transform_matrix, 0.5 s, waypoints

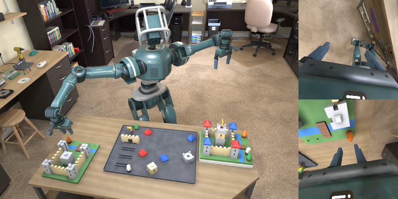R 129 -709 102, -22 21 -95, -69 -72 0, 36. L 358 342 315, 0 1 -100, 0 -100 -1, 110. Base. Camera 1262 -794 1006, -71 42 -57, 54 84 -5
right matrix: 0.689 -0.691 -0.216 0.129 -0.659 -0.722 0.209 -0.709 -0.301 -0.002 -0.954 0.102; gripper: 0.036
left matrix: 1.000 0.005 0.003 0.358 0.005 -1.000 0.005 0.342 0.003 -0.005 -1.000 0.315; gripper: 0.110
base: 0.000 0.000 0.000

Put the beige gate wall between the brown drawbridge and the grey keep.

right matrix: 0.962 -0.191 -0.196 0.207 -0.187 -0.982 0.040 -0.596 -0.200 -0.002 -0.980 0.101; gripper: 0.025
